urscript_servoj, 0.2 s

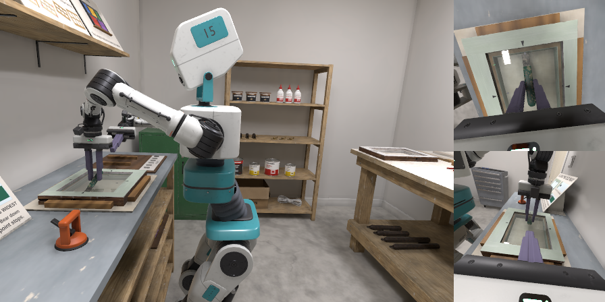R joints 72 60 -69 80 -35 77 -80, 497 -190 140, -3 92 -40, 100 4 0, 0. L joints 118 4 -122 77 -54 71 151, 491 8 67, 0 0 -100, 100 3 0, 22. Torso joints 329. Base. Camera -1 1031 412, -2 -98 -21, -100 1 4
servoj([1.2569, 1.0470, -1.2049, 1.3946, -0.6053, 1.3442, -1.4003]) # right
rq_move(255) # right
servoj([2.0674, 0.0668, -2.1308, 1.3487, -0.9411, 1.2423, 2.6348]) # left
rq_move(211) # left
set_torso([0.329])
set_base([0.000, 0.000, 0.0000])

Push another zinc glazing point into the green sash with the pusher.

servoj([2.0710, 0.0865, -2.1353, 1.3670, -0.9454, 1.2365, 2.6306]) # left
rq_move(255) # left
